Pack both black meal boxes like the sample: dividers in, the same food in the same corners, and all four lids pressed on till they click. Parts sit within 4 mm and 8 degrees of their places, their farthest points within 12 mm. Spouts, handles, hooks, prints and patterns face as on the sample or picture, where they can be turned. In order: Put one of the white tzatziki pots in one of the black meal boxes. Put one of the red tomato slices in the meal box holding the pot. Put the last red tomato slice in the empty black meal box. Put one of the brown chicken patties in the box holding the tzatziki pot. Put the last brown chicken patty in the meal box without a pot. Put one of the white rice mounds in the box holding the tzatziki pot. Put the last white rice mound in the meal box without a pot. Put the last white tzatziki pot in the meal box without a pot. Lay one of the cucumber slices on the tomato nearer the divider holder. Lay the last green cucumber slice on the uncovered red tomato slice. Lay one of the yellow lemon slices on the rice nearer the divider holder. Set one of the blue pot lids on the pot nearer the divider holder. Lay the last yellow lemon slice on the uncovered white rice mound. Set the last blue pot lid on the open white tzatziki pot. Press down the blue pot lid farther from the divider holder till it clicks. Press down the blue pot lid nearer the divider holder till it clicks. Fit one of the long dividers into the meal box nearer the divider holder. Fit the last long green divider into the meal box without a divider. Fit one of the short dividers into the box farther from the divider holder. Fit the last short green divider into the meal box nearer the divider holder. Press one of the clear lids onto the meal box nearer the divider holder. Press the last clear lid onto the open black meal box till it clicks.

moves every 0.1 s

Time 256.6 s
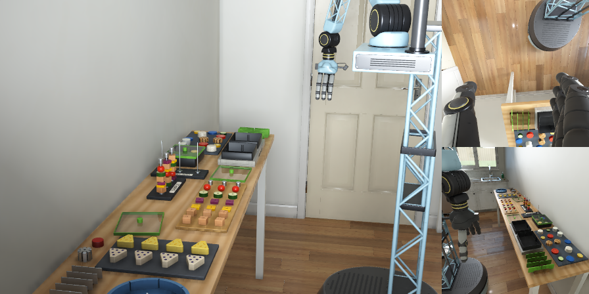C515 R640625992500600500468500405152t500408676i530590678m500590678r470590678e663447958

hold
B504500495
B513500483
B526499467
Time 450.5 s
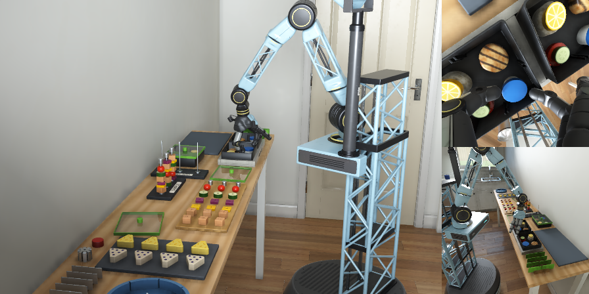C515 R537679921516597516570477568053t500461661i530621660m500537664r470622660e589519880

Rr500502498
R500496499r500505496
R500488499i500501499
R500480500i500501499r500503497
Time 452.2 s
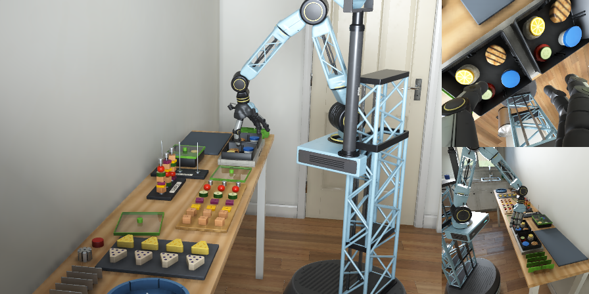C515 R537664921516597516570478568133t500423679i530600674m500579680r470601674e602514881

Rt500478498r500485507
Rt500490498
Rt500496499r500498501
hold
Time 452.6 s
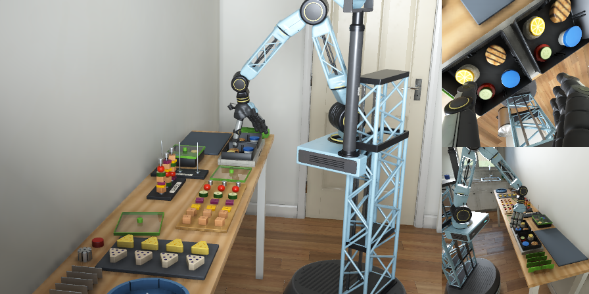C515 R537664921516597516570478568152t500408676i530591677m500590678r470591678e602514881

Rt500500498i500494501m500495500r500495500
Rt500511504i500479506m500479506r500481506
Rt500540511i500473507m500473507r500473507
Rt500543510i500473505m500473505r500473505
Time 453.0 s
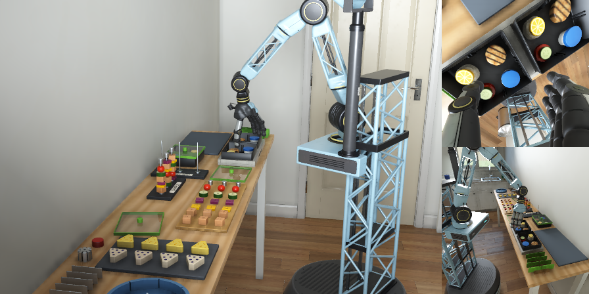C515 R537664921516597516570478568116t500429683i530569684m500568684r470569684e602514881

Rt500540506i500472503m500472503r500472503
Rt500526501i500472501m500472501r500472501
Rt500519499i500473499m500473499r500473499
Rt500515497i500473497m500473497r500473497
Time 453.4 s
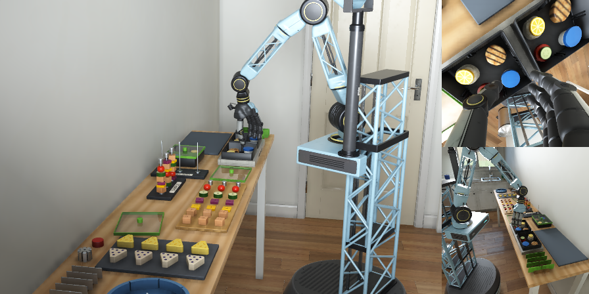C515 R537664921516597516570478568049t500462686i530534685m500534685r470535685e602514881

Rt500516495i500477495m500478495r500477495
Rt500516494i500483495m500484495r500482495
Rt500516492i500490495m500490495r500489495
Rr500495497
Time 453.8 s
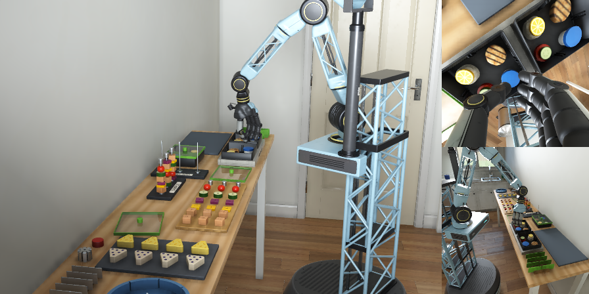C515 R537664921516597516570478568009t500482679i530513678m500514679r470513679e602514881

Ri500498499
Rt500502498
hold
hold
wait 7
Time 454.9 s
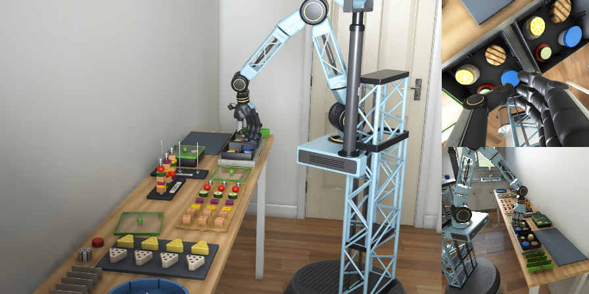C515 R537664921516597516570478568004t500485676i530513678m500513678r470513678e602514881

R501500500500494500500
R501501500499486501500
R501501500499477501500
R501500500498470501500
